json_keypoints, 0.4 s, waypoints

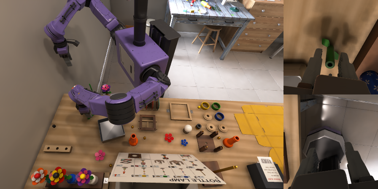R 431 -239 203, 0 0 -100, -20 -98 0, 48. L 437 91 46, 0 0 -100, -36 -93 0, 31. Base. Camera 382 580 833, -32 -49 -81, -87 48 5
{"right": {"points": [430.3, -239.4, 323.2, 437.6, -205.9, 203.2, 423.6, -272.9, 203.2]}, "left": {"points": [437.0, 90.9, 166.4, 427.4, 67.6, 46.4, 445.6, 115.0, 46.4]}, "base": [0.0, 0.0, 0.000]}

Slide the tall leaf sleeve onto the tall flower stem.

{"right": {"points": [430.3, -239.1, 322.4, 437.5, -205.6, 202.5, 423.7, -272.7, 202.4]}, "left": {"points": [436.8, 91.1, 145.3, 427.5, 67.5, 25.3, 445.7, 115.0, 25.3]}, "base": [0.2, 0.0, 0.001]}
